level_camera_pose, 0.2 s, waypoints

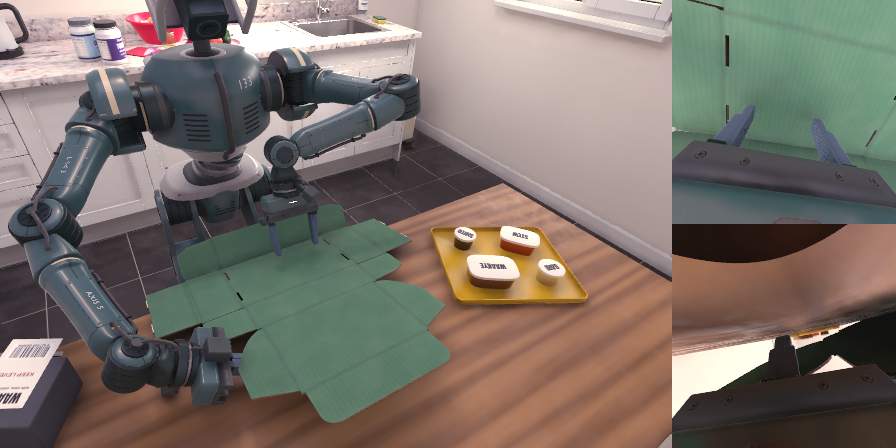R -97 600 389, 84 45 30, -34 1 94, 0. L -70 587 685, 14 96 -25, -88 1 -47, 79. Base. Camera 1473, 2 61 79, 100 -3 0
R476650347584545530466501594000 L483647421514596475412501453079 B500500500

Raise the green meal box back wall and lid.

L490647415516595472412501453079
